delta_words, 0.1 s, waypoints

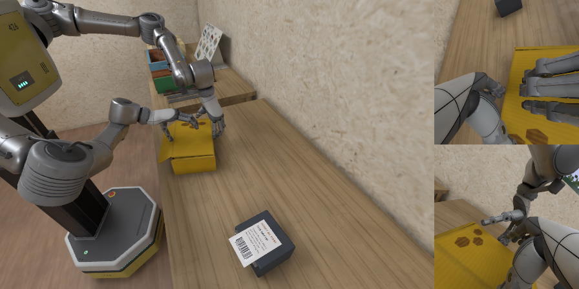R -170 490 637, 41 91 9, 89 -42 19, 104, tips 9 -8 133, 25 111 135, 6 113 136, -12 114 131. L -77 509 687, -33 90 29, -68 -44 58, 104, tips 9 10 133, 25 -111 135, 7 -112 135, -11 -113 132. Base. Camera 614, -4 67 74, 100 6 0

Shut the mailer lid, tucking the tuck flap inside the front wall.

R left 4 away 2 tipaway 0 close 2t500502500i500502499m500501500r500499500 L left 2 down 2 tipnear 1 tipright 1t500500500i502506501m500500500r500501500 B500500500
